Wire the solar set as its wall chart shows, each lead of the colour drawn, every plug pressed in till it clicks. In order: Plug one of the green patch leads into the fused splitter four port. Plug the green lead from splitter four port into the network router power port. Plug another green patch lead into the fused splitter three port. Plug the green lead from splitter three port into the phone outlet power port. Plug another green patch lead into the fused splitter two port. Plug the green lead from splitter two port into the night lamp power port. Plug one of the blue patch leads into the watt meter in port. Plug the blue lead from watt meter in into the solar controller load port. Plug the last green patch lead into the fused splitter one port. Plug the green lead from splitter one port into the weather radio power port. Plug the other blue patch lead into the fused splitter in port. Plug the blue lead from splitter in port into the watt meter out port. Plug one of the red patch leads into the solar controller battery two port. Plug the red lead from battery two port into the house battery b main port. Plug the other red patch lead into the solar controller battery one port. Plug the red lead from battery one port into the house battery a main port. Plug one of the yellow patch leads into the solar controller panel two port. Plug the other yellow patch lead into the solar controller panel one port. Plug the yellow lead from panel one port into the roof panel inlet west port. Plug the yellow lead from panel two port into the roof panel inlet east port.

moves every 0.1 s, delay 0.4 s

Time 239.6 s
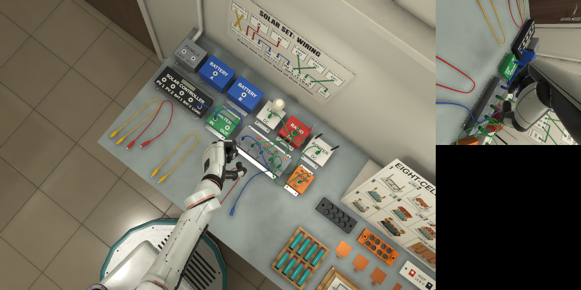C581 R525821289573565521450529582010t524544654i525590657m509562605r486557594l469555585e456713173

R502502481485494510500
R503503482485494512500
R503504483486495512500
R503505484486495513500
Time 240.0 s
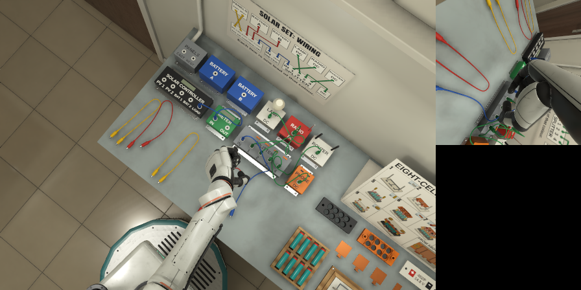C581 R525823280563577515438538569010t524544654i525590657m509562605r486557594l469555585e458713174

R503506485486496514500
R504508485487496514500
R503509486488497515500
R503511487488497515500
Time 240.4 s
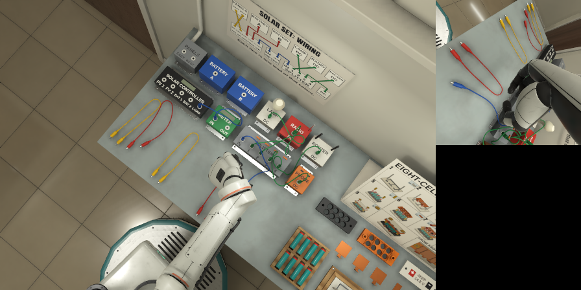C581 R524824272549587504425539553010t524544654i525590657m509562605r486557594l469555585e464714180

R503512489488498516500
R503514491488499516500
R504515492489499517500
R503516493490500517500
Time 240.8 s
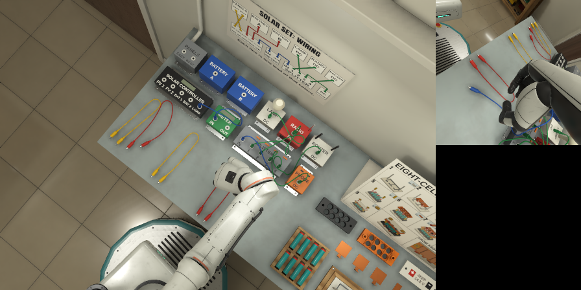C581 R524827265530595490414531541010t524544654i525590657m509562605r486557594l469555585e474718190

R503518493491501516500
R502519492493501513500
R501516493495501509500
R500508496497501504500
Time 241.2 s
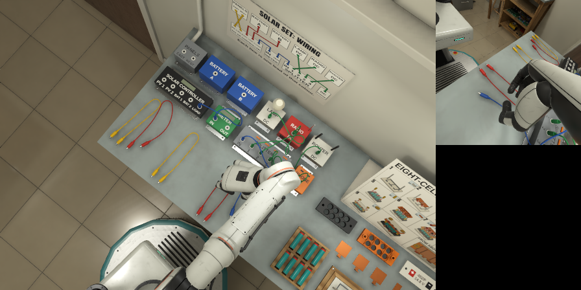C581 R524832260507597476407515534010t524544654i525590657m509562605r486557594l469555585e487727201

hold
hold
R497502493
R495504486
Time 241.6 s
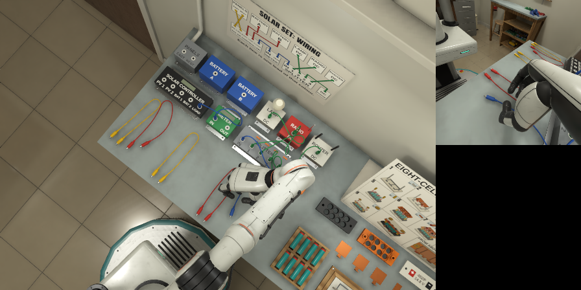C581 R524839257488593466406500534010t524544654i525590657m509562605r486557594l469555585e497737208

R494506481
R493508480
R493513484
R496515489
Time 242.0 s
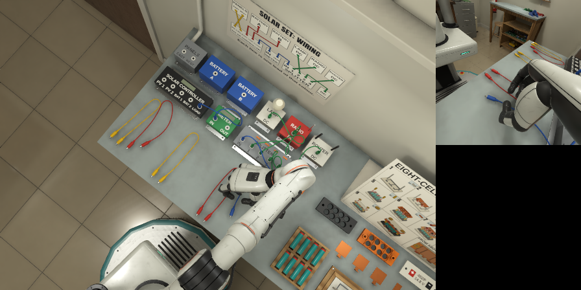C581 R524840256487593465406500534010t524544654i525590657m509562605r486557594l469555585e498737208

R498515494
R499512497
R499508498
R500505499
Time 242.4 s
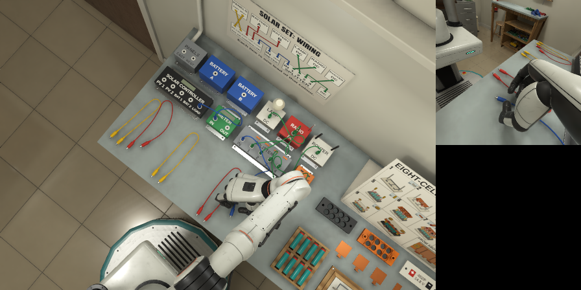C581 R521844248487593465406500535010t524544654i525590657m509562605r486557594l469555585e496734205

hold
hold
Ri500499500
hold
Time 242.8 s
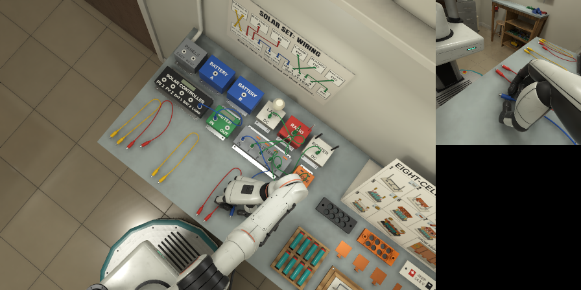C581 R521850247487593465406500535010t524544654i525590657m509562605r486557594l469555585e498736206

Rt500502500i500497500
Rt500504500i500495500
Rt500504500
R499500499t500503500i501495500
Rt500503500i501495500
hold
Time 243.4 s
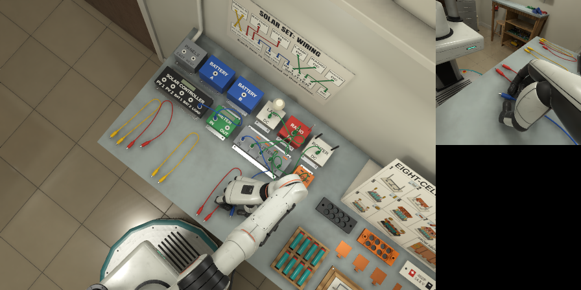C581 R521850247487593465406500535008t524545654i525588656m509562605r486557594l469555585e498736206

Rt500503500i500495500
Rt500503500i500495500
R500500499t500499500i499500500
Rt500502499i500497498m500500499r500501499l501500499
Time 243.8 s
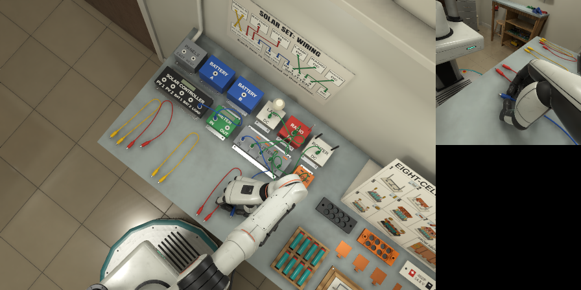C581 R521851247487593465406500535001t525550654i526582656m509562605r486557594l469555585e498736206

Rt500507497i501493496m500500496r500500496l501501496
Rt501510496i502490495m500500495r500500496
Rm500500495r500500496l501501496
Rm500500496r500500496l501501496
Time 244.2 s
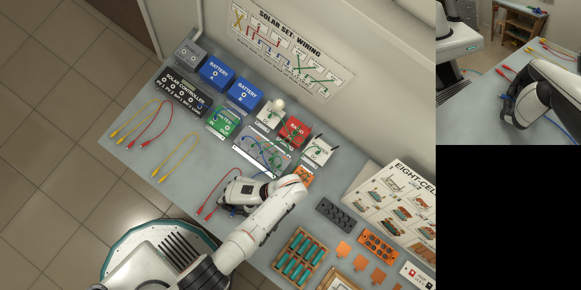C581 R521850247487593465406500535000t525551654i526579657m509562605r486557594l469555585e498736206

Ri501493497m500500496r500500496
Rt501510496i502492496m500500496r499501496l500501497
R499499499i502491496m500500496r499501496l500501497
R499493499502500498500t501511496m500500496r500501496l500501497
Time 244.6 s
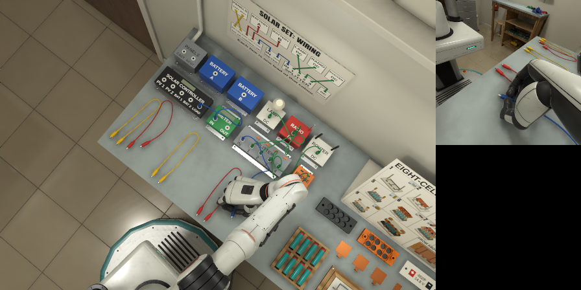C581 R521851247487593465406500535000t525552654i527577655m509562599r486557589l470557580e498736206

R498486498504501495500t501509496i501492496m500500496r500501497l500501497
R497479497507504491500t501508496i501493496m500501497r500501497l500501497
R497478496510505489500t500504498i500496498m500501497r499502498
R497477497512506487500m500502498
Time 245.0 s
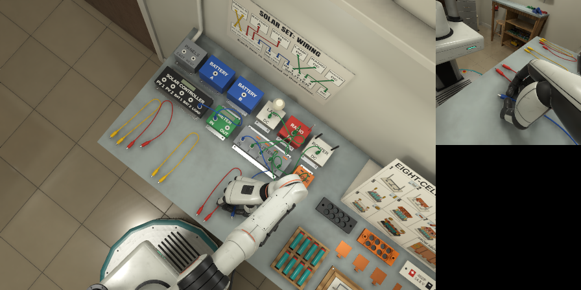C581 R521850247487593465406500535000t525552654i527577656m509562594r486557583l470558576e498736206

R497478500512506487500t501506497i500494497r499502499
R496480504512506487500t501507497r500502499
R497482507511506487500t501509496i501492496
R497484510511506487500
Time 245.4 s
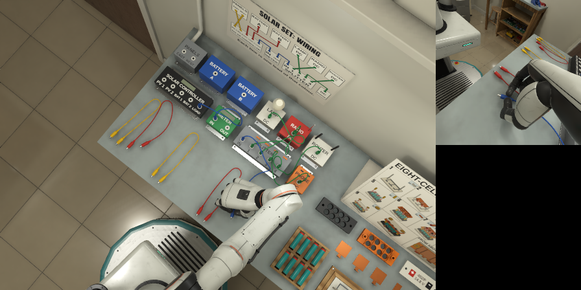C581 R520842246499597477409509540000t525552654i527577656m509563589r486559580l469559572e489726197

R498486513512506487500t502511495i502490495
R498488516512506487500
R498489519512506487500
R498490521512506488500
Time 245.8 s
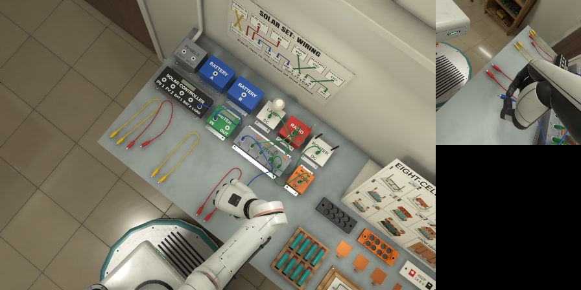C581 R520835250517598492416519551000t525553654i526577656m509564589r486561579l469559572e474717184

R499491522513507488500
R499492523513508489500
R499493524513509489500
R499494525512509490500
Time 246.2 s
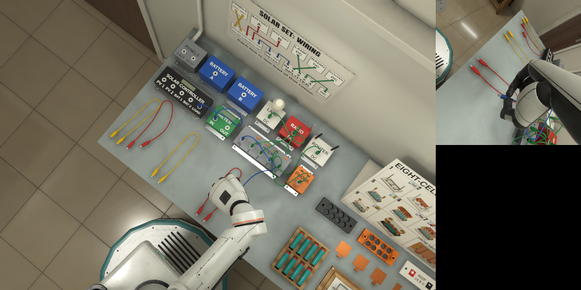C581 R521830258536593506426524563000t525553654i526577656m509564589r486561579l469559572e462713174

R499494525511508490500
R499494526511508491500
R499494527511509491500
R500494527509509491500
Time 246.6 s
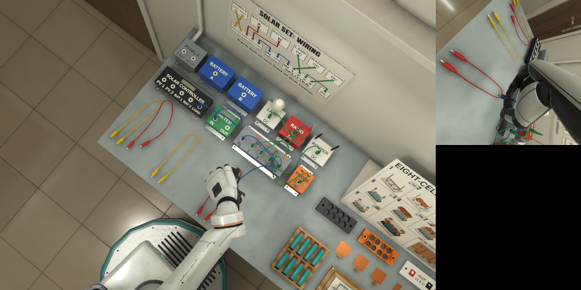C581 R521826269552584515440523576000t525553654i526577656m509564589r486561579l469559572e455712168

R499495527509508492500
R498494528509508492500
R497494528508509492500
R497492529507510492500
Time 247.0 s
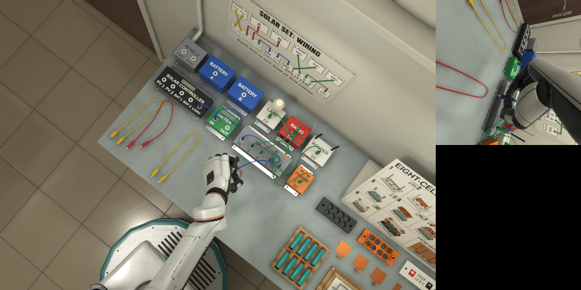C581 R522824280564574518455518587000t525553654i526577656m509564589r486561579l469559572e454712167

R497493529507510492500
R497495530507509492500
R497497530506509492500
R498499530506510491500
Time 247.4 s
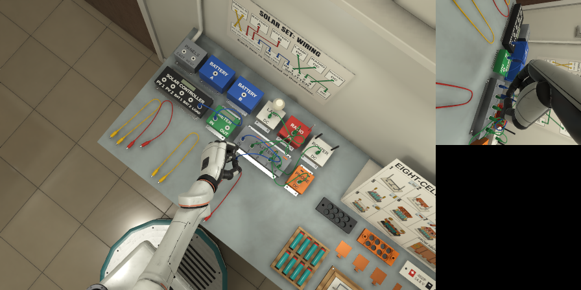C581 R523822292574565515470512595000t525553654i526577656m509564589r486561579l469559572e456713173

R497501530506511490500
R496504529505511490500
R494507528504511490500
R491513525503510490500
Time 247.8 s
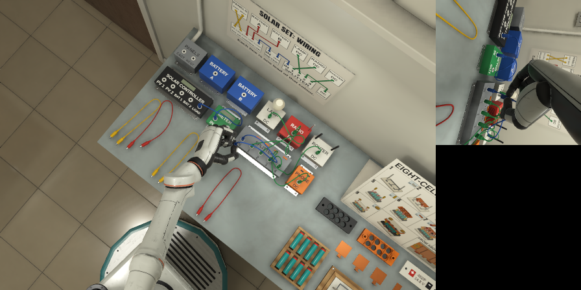C581 R523820304583555508487506599000t525553654i526577656m509564589r486561579l469559572e458715185

R488519521502510490500
R488521515500506492500
R490518509499502495500
R494510504499500497500
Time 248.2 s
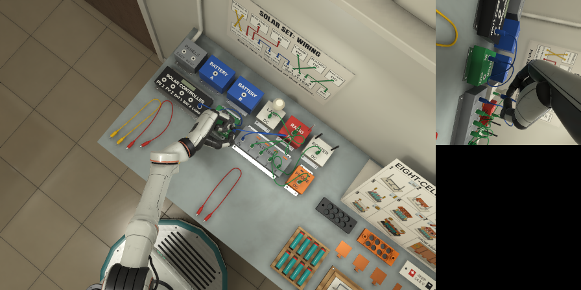C581 R522822315590544495505500600000t525553654i526577656m509564589r486561579l469559572e457721204

hold
hold
R499500499
Rt500508497i501492497
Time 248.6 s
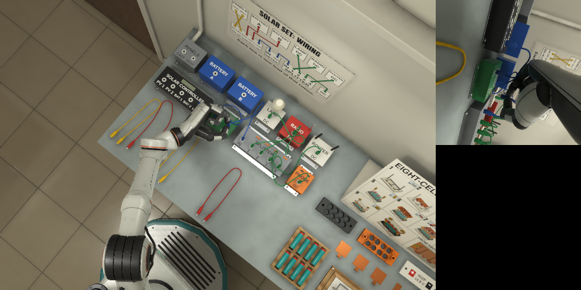C581 R518829320593535487514500599000t525553654i526577656m509564589r486561579l469559572e454730219

Rt500505498i501495498
R500499499i501494497
Ri501494497
hold
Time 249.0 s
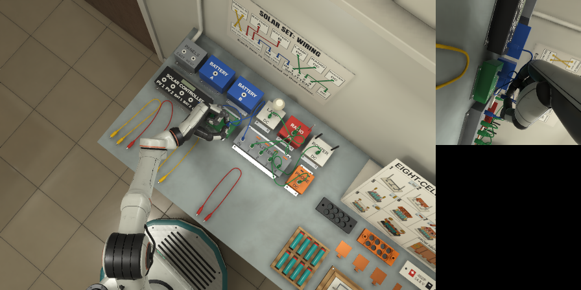C581 R517829320593535488513500599000t525553654i526577656m509564589r486561579l469559572e454731220

hold
R500504499503500501500
R499509500505500501500
R500509500504500500500t501506497
R500505499t501508497i501493497
